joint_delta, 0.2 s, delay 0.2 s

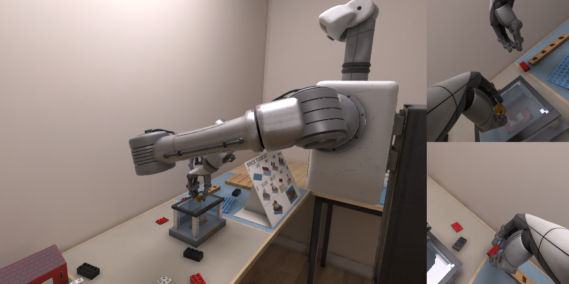R joints 70 57 -88 111 43 -53 81, 665 -152 992, -8 8 -99, 99 16 -6, 20, tips 16 33 134, 25 68 136, 7 69 135, -11 43 71. L joints 68 31 -74 105 -144 84 -95, 559 -17 953, 0 1 -100, -100 6 0, 26, tips 15 -29 134, 24 -70 136, 6 -72 136, -11 -41 64. Torso joints 828. Base. Camera -21 777 1387, 54 -82 -21, -83 -55 2

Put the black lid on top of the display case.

Rt500501500i500500500m500500500r500500500 L514506509510518512498517t499508500i501491500m501492500r500498506 B500500500
